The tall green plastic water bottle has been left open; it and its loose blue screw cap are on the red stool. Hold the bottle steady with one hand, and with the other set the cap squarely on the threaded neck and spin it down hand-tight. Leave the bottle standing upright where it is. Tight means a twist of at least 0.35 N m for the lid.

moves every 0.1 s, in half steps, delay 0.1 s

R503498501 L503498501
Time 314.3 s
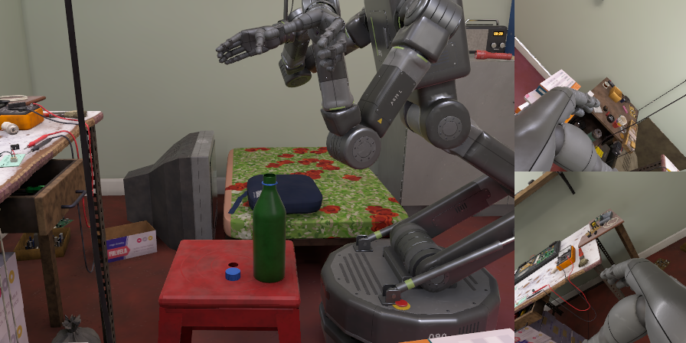C517 R491521591460539417411503545096t515488623i521606624m504606625r487607622l472604602e537542686 L517509464429526435431486570096t515512623i521394624m504394625r488393622l472396602e556568523

R500506500e506530486 L501504502e489506523
R500522500e515582459 L498520501e472518559
R498542501499500498500e520628434 L496540502499500498500e455534583
R498556501499500498500e522644419 L496554502e449544586
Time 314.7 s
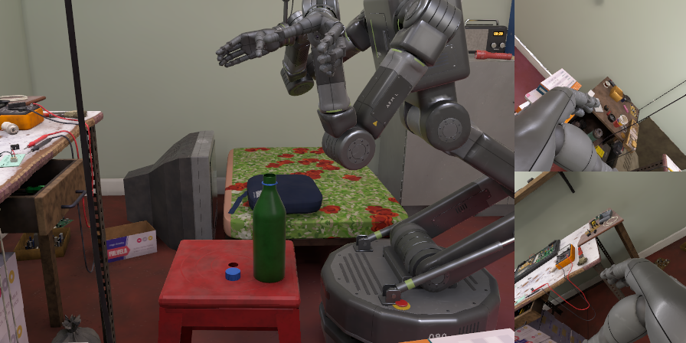C517 R491524591460540417411503545096t515488623i521606624m504606625r487607622l472604602e538549683 L517512464429526435431486571096t515512623i521394624m504394625r488393622l472396602e554569528

R498562501e527640415 L498560501499500498500e453544580
R502556499500500500500e520624420 L502554499e452540565
R503544501e508602427 L504544500e452536547
R503536501e502588428 L504538500e449532537
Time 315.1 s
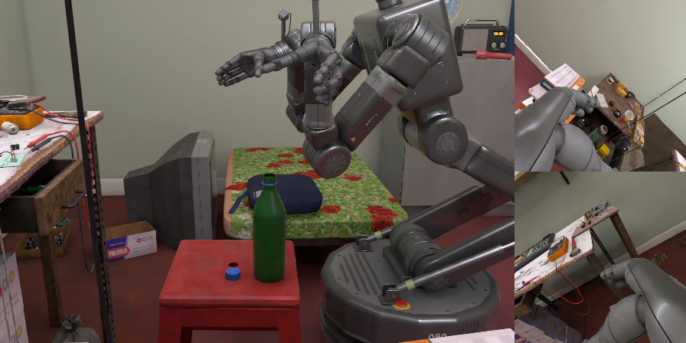C517 R490537591461540417410504544096t515488623i521606624m504606625r487607622l472604602e543577667 L516524464429527435431487571096t515512623i521394624m504394625r488393622l472396602e544578544

R503538501e504588419 L503540501e446528539
R504528498499500503500e519590369 L505530502499498503500e436518537
R501522497e519576356 L507514501e428502530
R502510499500502500500e514538408 L507498501500500504500e446484527
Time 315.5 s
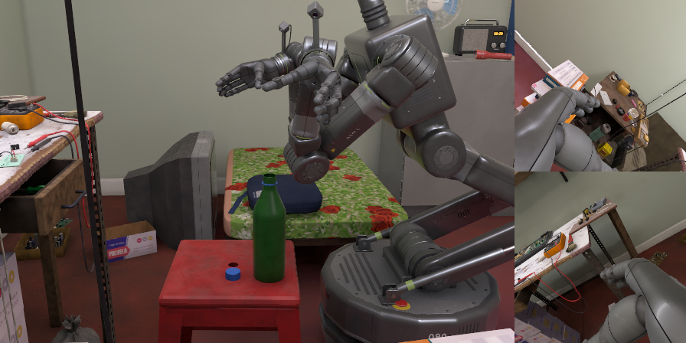C517 R490544591461539417410504544096t515488623i521606624m504606625r487607622l472604602e545596649 L517532464429526435430487571096t515512623i521394624m504394625r488393622l472396602e533584552

L504492500e478482518
hold
hold
hold
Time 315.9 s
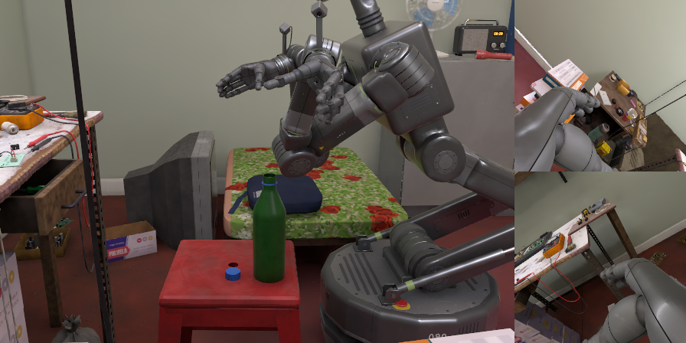C517 R490544591460540417411503545096t515488623i521606624m504606625r487607622l472604602e546600637 L517531464428525435431485571096t515512623i521394624m504394625r488393622l472396602e526581555

hold
hold
L503498501i501500500r500513502l500503502
Li502500500m501500500r500540494l502524507
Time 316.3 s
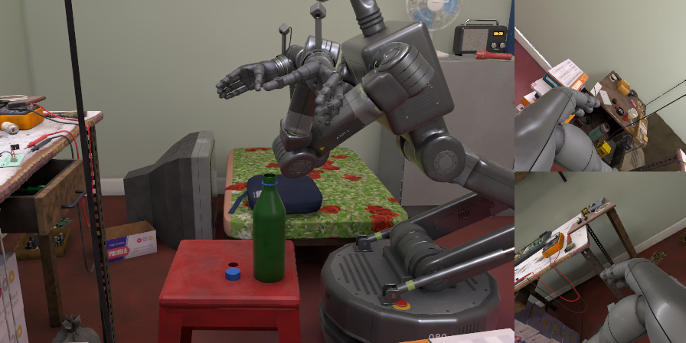C517 R490545591460540417411504545096t515488623i521606624m504606625r487607622l472604602e546600637 L517531464428526435431485571096t515512623i521394624m504394625r488393622l472396602e526582555

Li502500500m502500500r502561468l506556494
Lr503551450l507561465
Lr502525457l504537452
Lr501505478l502510467
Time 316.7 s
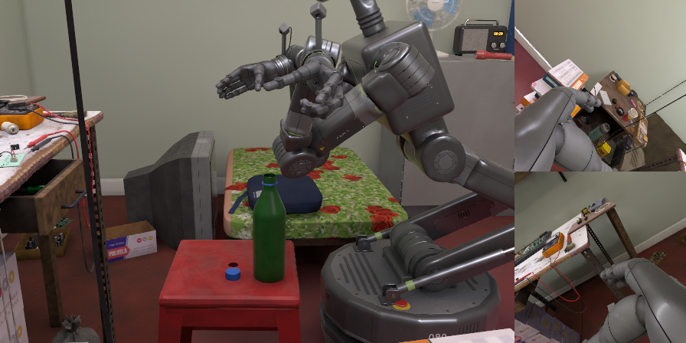C517 R490545591460540417411504545096t515488623i521606624m504606625r487607622l472604602e546600637 L517531464428525435431485571096t515512623i523394624m506394625r490459583l478460585e526582555

Ll500499486
L501498502t500499500i501503501m500501500r500499494l500499495
R501502497498496501500 L490516507t500494501i501510501m500507500e525526501
R501508493496492502500e509508522 L475540513t500489501i500515501m500512500e555558495
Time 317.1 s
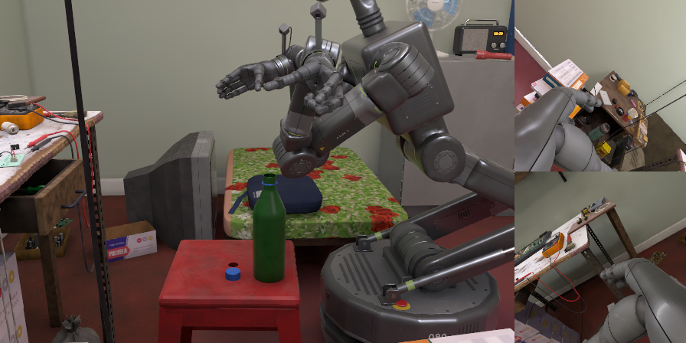C517 R490545591460540417411504545096t515488623i521606624m504606625r487607622l472604602e546600637 L517531464428525435431485571096t515511623i524396625m506394625r490460568l478461560e526582555

R499516489496490500500e511512535 L462560517497502499500t500485501i500512500m500512500r500500499e587582485
R496518488496490500500e511510539 L458566519495508498500t500487500i500511500m500512500l501500500e603586477
R495520487496490500500e515510539 L468558516489518496500t500488500i500511500m500512500e611580458
R497522486494488501500e516510541 L479542511484528495500t500487500i500512500m500512500e615574435
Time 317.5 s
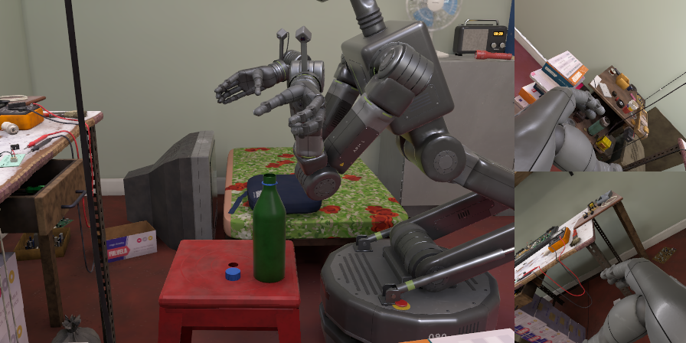C517 R490548588466537414408505539096t515488623i521606624m504606625r487607622l472604602e548602642 L509543467427525437433488573068t515495624i524413626m506410625r490459566l479461559e541595553

R496522484494488501500e516510541 L485530505479534495500t500494500i500504500m500511500e623562416
R496522484494488501500e514508540 L487526505479536495500t500496500i500504500m500505500e628548407
R496524484496488500500e513506538 L487528505479536495500t500497500m500503500e636532400
R495524487496488500500e511504539 L485526505479536495500t500494499i500505499m500502499r500500499e638514397
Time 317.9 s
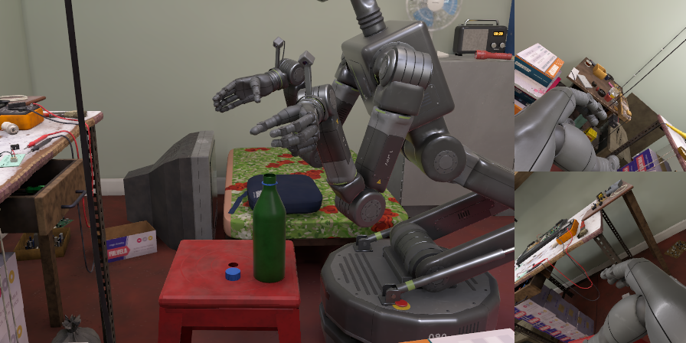C517 R489553585473534410405506531096t515488623i521606624m504606625r487607622l472604602e551604650 L505550469415520452451501587050t515487624i524422626m506421625r490459566l479461559e565608538

R495522487494488501500e510502538 L487526506479534495500t500501500i500501500m500501500r500501500e637494402
R495522487494488501500e508500538 L488524508479534493500t500499500i500499500e623484425
R495522487494488501500e505498538 L488526508479536493500e603484460
R495522487494488501500e502496535 L488524508479536495500t500499500
